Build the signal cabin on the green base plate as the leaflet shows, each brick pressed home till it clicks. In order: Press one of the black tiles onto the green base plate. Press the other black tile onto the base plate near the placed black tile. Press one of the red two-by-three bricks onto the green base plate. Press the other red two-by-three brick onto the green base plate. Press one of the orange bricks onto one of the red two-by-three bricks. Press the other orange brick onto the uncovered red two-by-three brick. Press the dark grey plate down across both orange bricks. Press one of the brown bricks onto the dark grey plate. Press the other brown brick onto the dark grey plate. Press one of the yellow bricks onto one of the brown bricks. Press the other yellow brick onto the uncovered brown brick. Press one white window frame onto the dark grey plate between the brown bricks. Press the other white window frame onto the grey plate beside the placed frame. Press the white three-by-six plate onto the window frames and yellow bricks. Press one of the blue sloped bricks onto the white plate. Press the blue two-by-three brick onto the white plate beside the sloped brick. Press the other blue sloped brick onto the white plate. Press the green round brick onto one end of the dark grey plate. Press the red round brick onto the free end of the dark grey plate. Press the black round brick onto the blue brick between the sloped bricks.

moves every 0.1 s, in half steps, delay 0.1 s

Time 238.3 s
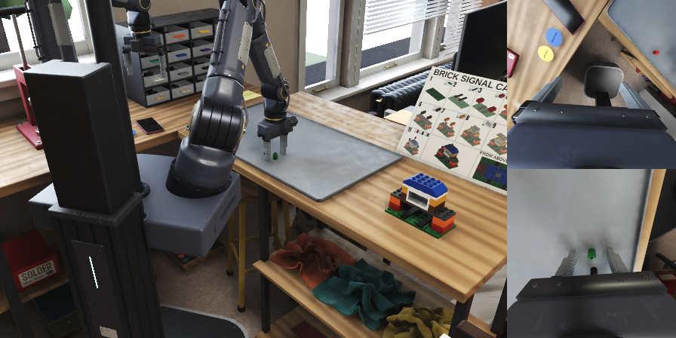C529 R512672584500600500423500436056e489544555 L408610616500600500596500471110e365526556

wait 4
R499498498500498500460
R499498498500498500460
R499500498500500500460
hold
hold
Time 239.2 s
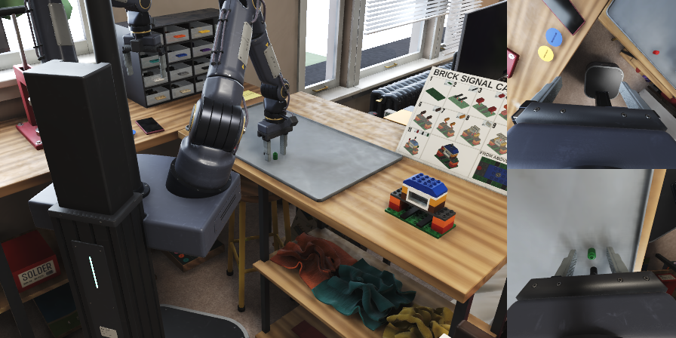C529 R512672584500600500423500436056e489544555 L408610616500600500596500471110e365526556

R500498500500500500460
R499498498500500500471
hold
hold
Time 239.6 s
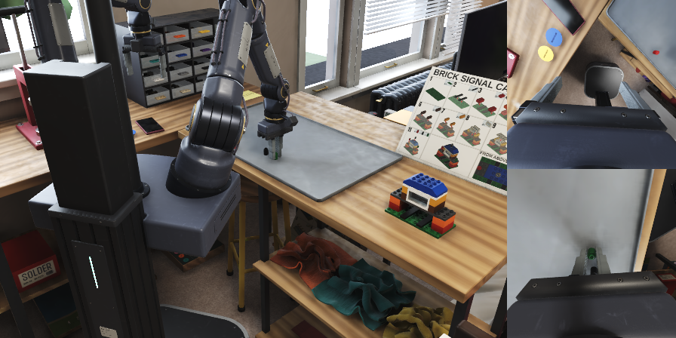C529 R512672584500600500423500436014e488544555 L408610616500600500596500471110e365526556

hold
R501492497
R503482496
R512466488
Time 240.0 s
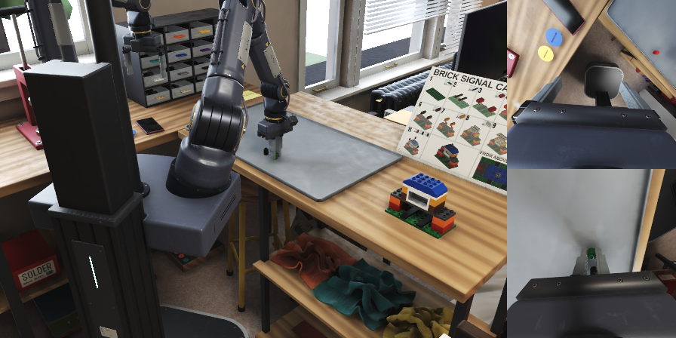C529 R512670584500600500423500436014e488543554 L408610616500600500596500471110e365526556

R526450472
R543440455
R557440439
R565446431
